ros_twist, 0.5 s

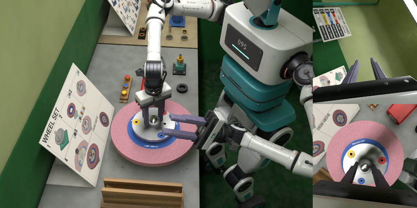R 500 -30 139, 0 0 -100, -100 -4 0, 53. L 551 183 361, 88 -23 43, -45 -4 89, 45. Base. Camera 881 729 1102, -32 -62 -71, -89 46 1

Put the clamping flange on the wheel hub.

right_twist: {linear: {x: 0.000, y: 0.000, z: -0.025}, angular: {x: 0.00, y: 0.00, z: 0.00}}
right_gripper: {position: 0.043}
left_twist: {linear: {x: 0.000, y: 0.000, z: 0.000}, angular: {x: 0.00, y: 0.00, z: 0.00}}
left_gripper: {position: 0.045}
cmd_vel: {linear: {x: 0.000, y: 0.000}, angular: {z: 0.000}}
